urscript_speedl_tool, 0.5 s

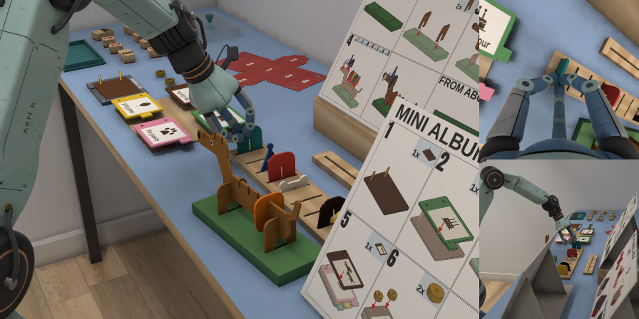R -28 567 1197, 42 88 21, 44 0 -90, 4, tips 0 -11 147, 7 5 147, -9 6 146. Base. Camera 1429, -3 46 89, 100 5 0

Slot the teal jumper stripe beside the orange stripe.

speedl(in_tool([0.014, 0.002, -0.025, 0.00, 0.00, 0.00]), a=5)
rq_move(224)
set_thumb([0.000, 0.026, -0.021])
set_index([-0.029, -0.021, -0.028])
set_middle([0.031, -0.017, -0.028])
set_base([0.000, 0.000, 0.000])
